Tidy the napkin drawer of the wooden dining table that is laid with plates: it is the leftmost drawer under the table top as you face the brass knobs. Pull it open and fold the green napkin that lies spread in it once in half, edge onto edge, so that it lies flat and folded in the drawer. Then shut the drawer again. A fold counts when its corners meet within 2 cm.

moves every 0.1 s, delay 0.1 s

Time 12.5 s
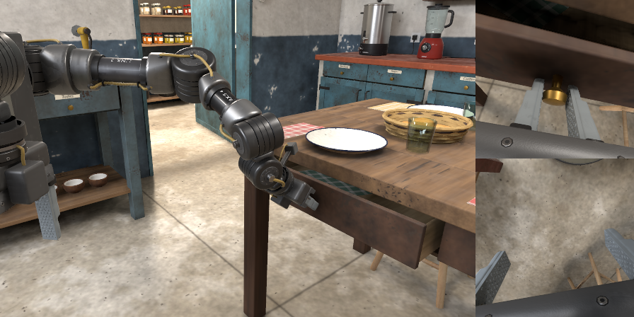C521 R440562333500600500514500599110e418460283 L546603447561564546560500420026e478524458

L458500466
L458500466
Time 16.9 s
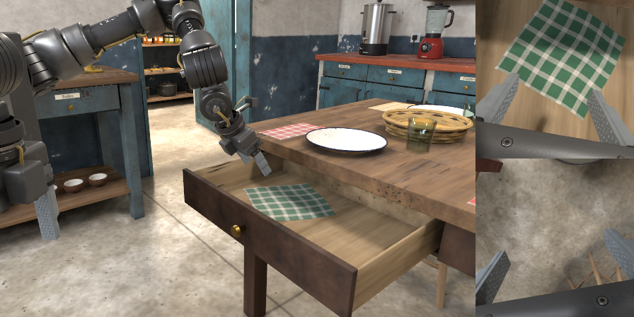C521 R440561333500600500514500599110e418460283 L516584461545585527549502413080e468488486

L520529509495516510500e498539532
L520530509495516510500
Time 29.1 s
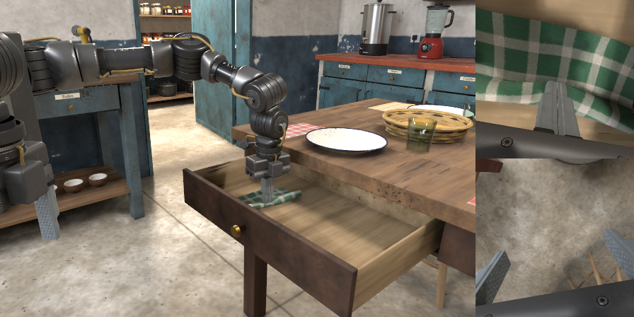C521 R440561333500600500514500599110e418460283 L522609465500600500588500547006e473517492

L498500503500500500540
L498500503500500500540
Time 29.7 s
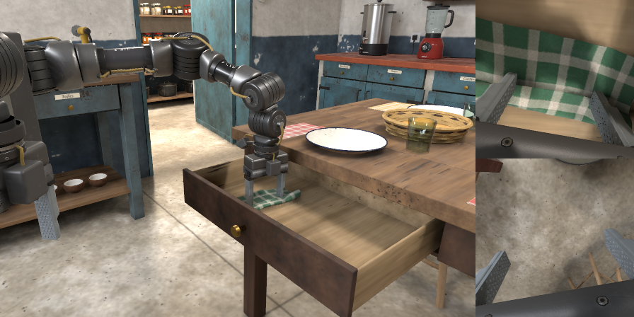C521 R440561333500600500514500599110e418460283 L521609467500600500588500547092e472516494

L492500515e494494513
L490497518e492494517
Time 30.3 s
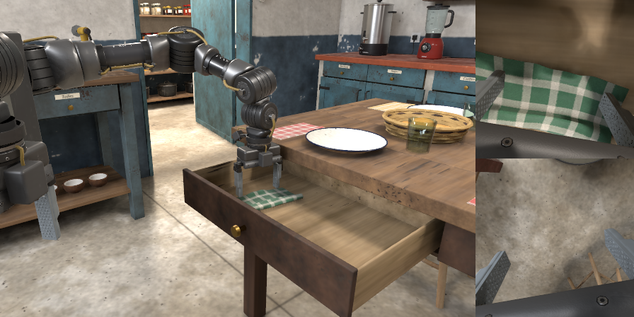C521 R440562333500600500514500599110e418460283 L517605476500600500588500547110e467512503

L497455504e493470503
L498465503e494471499
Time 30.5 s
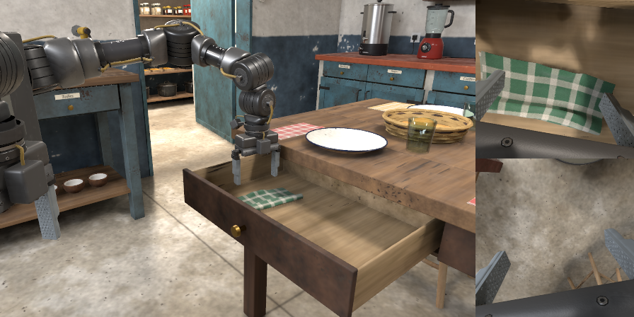C521 R440561333500600500514500599110e418460283 L516596477501600500588500547110e465507506

L499480502
hold
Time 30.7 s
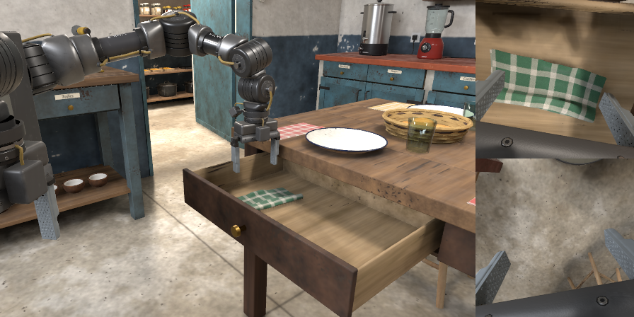C521 R440561333500600500514500599110e418460283 L515590478500600500588500547110e464501506

hold
hold
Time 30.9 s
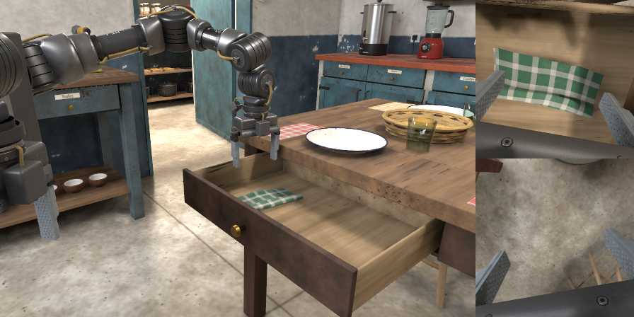C521 R440562333500600500514500599110e418460283 L515587478500600500588500547110e463500506

hold
L496497489502507500460
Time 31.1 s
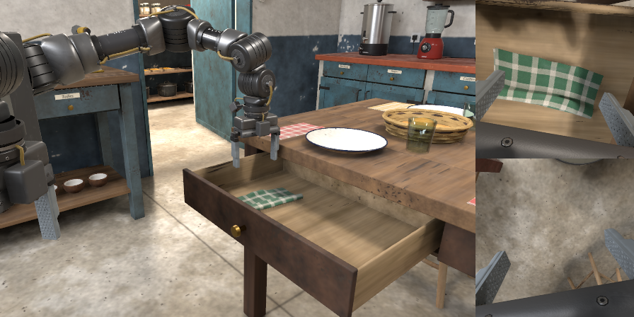C521 R440561333500600500514500599110e418460283 L515587478500600500588500547110e463500506

L493494478505515499460
L489491465507523499460
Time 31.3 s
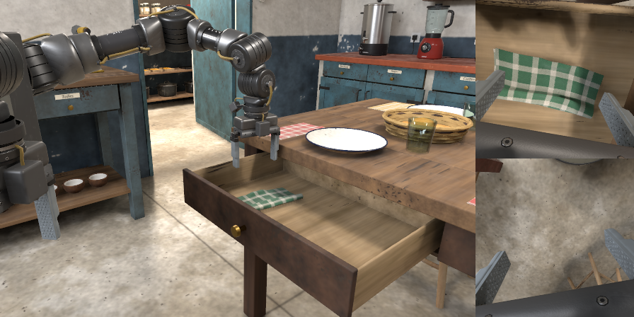C521 R440561333500600500514500599110e418460283 L515587477500600501589500545110e464499506

L486489457509528498460
L484488453510531498465e509479465
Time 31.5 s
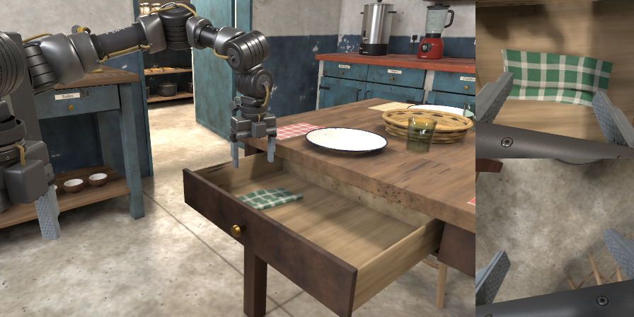C521 R440561333500600500514500599110e418460283 L513585471501600505595497532084e465497502

L484488452510531498500e507471457
L485487452510531498500e505471455
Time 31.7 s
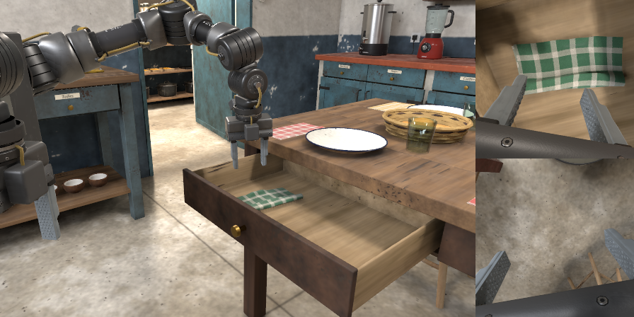C521 R440561333500600500514500599110e418460283 L510583462505599511599494511056e467494496

L485488452510531498500e504477454
L485488452510532498500e503481454
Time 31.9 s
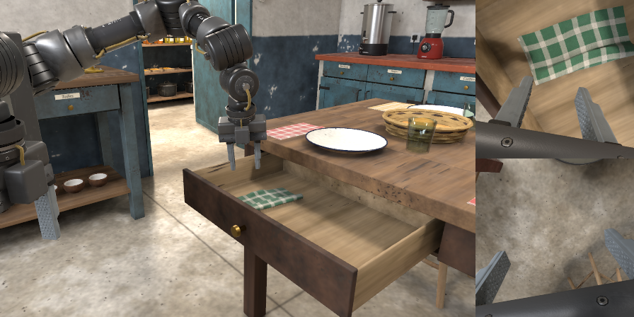C521 R440561333500600500514500599110e418460283 L507580453509598516599493490049e468487487

L485488451510531498500
L485488451510531498500
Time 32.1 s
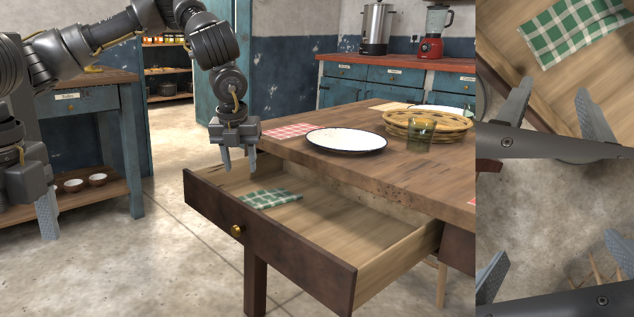C521 R440562333500600500514500599110e418460283 L504578444514597521595493469049e468484478

L486491450510531498500e495481446
L488501451510530498500e493485441
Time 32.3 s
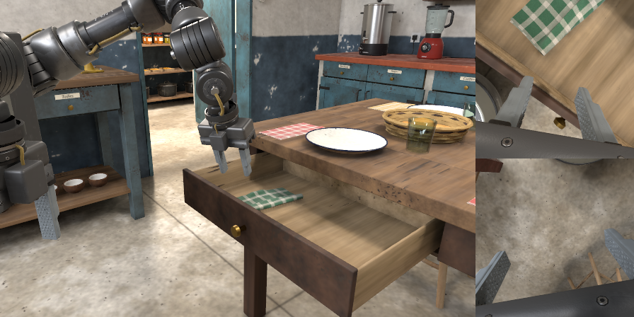C521 R440561333500600500514500599110e418460283 L502576437519595523589494454049e468481468

L491515454509527497500e495498441
L497533464507519497500e503518450
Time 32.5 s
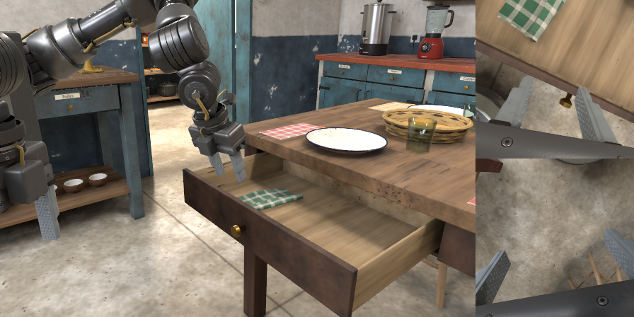C521 R440561333500600500514500599110e418460284 L499575425527593525574497432049e467477457

L503546476505510497500e510535462
L508552486503504497500e514545473
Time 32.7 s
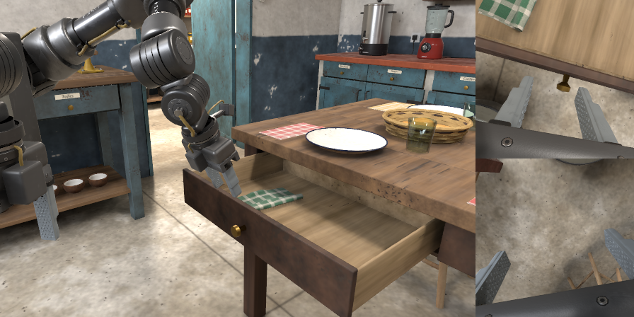C521 R440562333500600500514500599110e418460283 L497580417533591526563500422049e467480446

L509552492502501497500
L512539499
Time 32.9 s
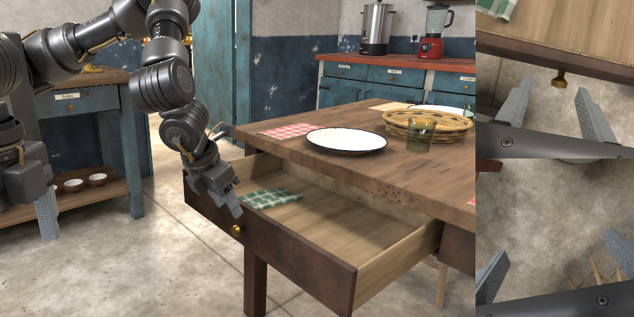C521 R440562333500600500514500599110e418460283 L499591414535590527560501420049e470488440

L513526504501500498500
L510511506
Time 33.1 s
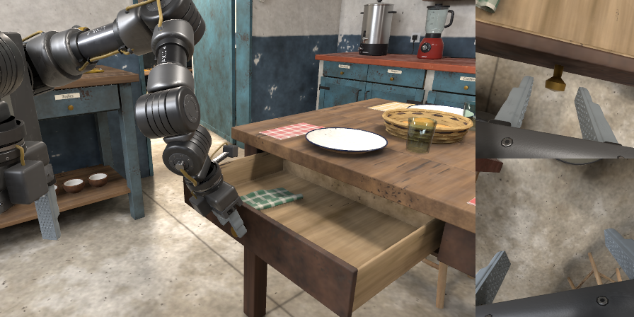C521 R440562333500600500514500599110e418460283 L501599413536589528560501420049e471496437

hold
L501500501
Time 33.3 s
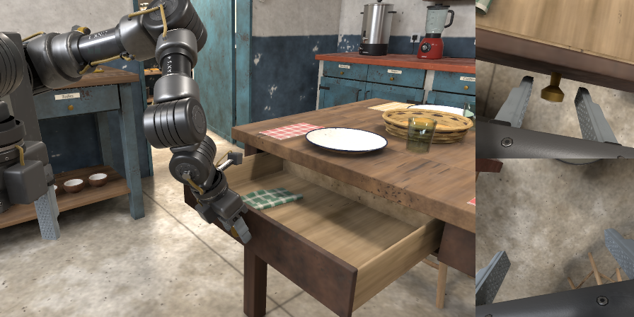C521 R440561333500600500514500599110e418460283 L503602414537588529560501420049e472499437

hold
hold
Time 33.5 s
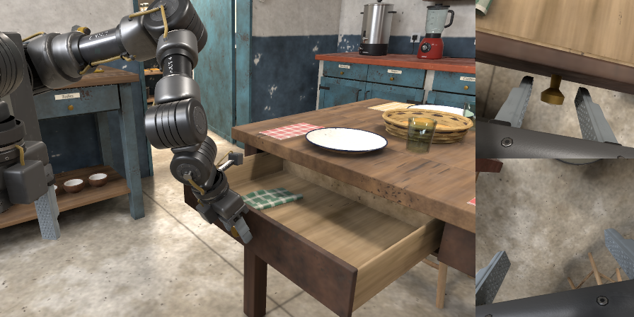C521 R440561333500600500514500599110e418460283 L503602414537588528560500420049e472499437

L507500506
L516500512500500499500
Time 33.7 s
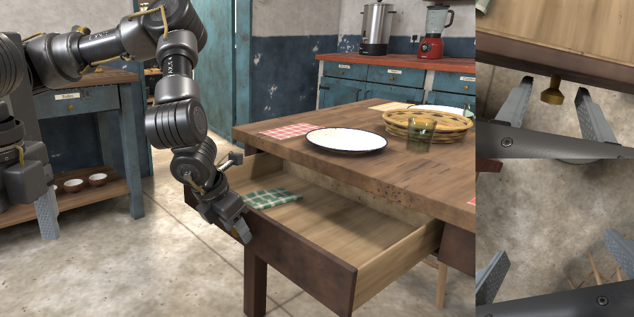C521 R440562333500600500514500599110e418460283 L503602414537588528560500420049e472499438

L527500521502500496500e506509517
L538501529505500493500e507515517
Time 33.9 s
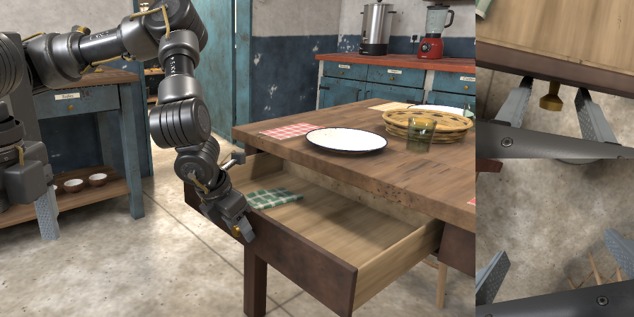C521 R440561333500600500514500599110e418460283 L505602416537588528560500420050e473499439

L546501535507499491500e506515514
L548501537507500491500e506516514
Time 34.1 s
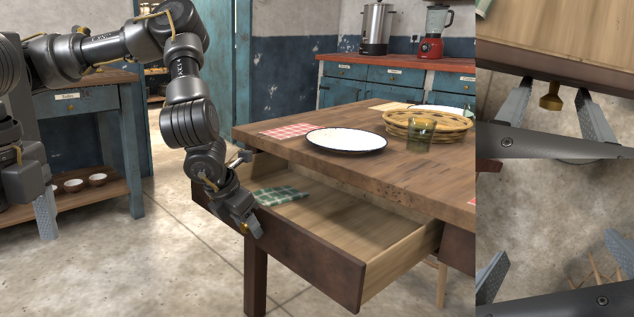C521 R440561333500600500514500599110e418460283 L511603420541586530560500420050e474502442

L548501537507500490500e506519516
L548501538507499490500e505519514
